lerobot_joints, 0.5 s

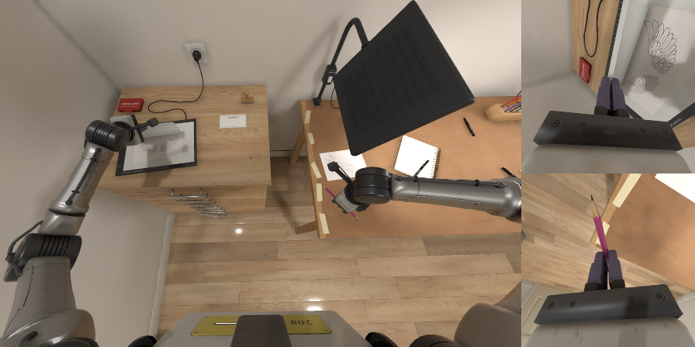R joints 91 63 -120 135 69 -69 36, 338 -271 206, 0 0 -100, 64 -77 0, 7. L joints 30 51 -28 93 35 -60 -58, 624 452 231, 70 10 -71, -70 -10 -71, 2. Torso joints 409. Base. Camera 216 -1 782, 36 0 -93, -1 -100 0
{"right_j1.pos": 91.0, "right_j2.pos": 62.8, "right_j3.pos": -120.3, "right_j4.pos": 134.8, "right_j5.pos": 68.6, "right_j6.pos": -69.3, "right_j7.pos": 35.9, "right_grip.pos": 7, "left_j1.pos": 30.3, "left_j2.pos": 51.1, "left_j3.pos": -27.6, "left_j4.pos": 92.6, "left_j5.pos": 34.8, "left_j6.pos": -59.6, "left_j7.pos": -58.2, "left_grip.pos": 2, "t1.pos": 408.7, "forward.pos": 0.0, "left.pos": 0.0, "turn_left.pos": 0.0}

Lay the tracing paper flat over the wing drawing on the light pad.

{"right_j1.pos": 91.0, "right_j2.pos": 62.9, "right_j3.pos": -120.3, "right_j4.pos": 134.8, "right_j5.pos": 68.6, "right_j6.pos": -69.3, "right_j7.pos": 35.8, "right_grip.pos": 0, "left_j1.pos": 16.9, "left_j2.pos": 51.8, "left_j3.pos": -24.9, "left_j4.pos": 97.7, "left_j5.pos": 26.5, "left_j6.pos": -52.2, "left_j7.pos": -51.7, "left_grip.pos": 0, "t1.pos": 408.7, "forward.pos": 0.0, "left.pos": 0.0, "turn_left.pos": 0.0}
